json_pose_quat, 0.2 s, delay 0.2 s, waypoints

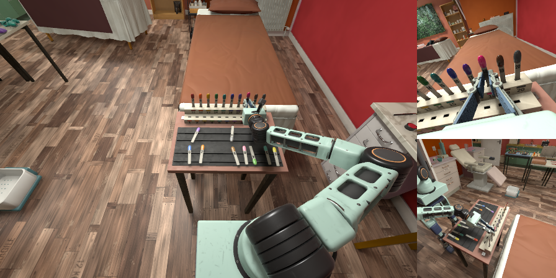R 694 -69 110, 96 0 -29, 0 -100 1, 13. Base. Camera -6 135 713, 61 0 -80, 0 -100 0
{"arm": {"position": [0.694, -0.069, 0.110], "rotation": [0.004, 0.802, 0.002, 0.597], "gripper": 0.013}, "base": [0.000, 0.000, 0.000]}

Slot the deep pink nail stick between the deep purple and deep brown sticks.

{"arm": {"position": [0.694, -0.069, 0.100], "rotation": [0.003, 0.805, -0.004, 0.593], "gripper": 0.009}}
